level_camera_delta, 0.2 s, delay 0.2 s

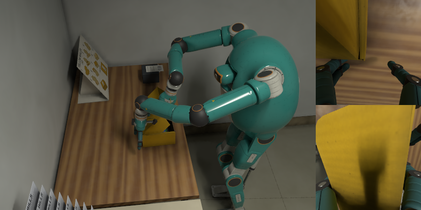R -13 1110 1319, -34 94 -5, -94 -34 -9, 114, tips 0 -64 146, 12 66 147, -12 67 146. L -129 1166 1197, -14 99 -1, 12 0 -99, 90, tips 0 54 146, 12 -53 147, -12 -53 147. Base. Camera 1238, -2 62 78, 100 3 0

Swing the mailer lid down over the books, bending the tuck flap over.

R500512501502500479490t500502501i500494501m500493502 L502501502500502500501t500499500i500498500m500500500 B500500500
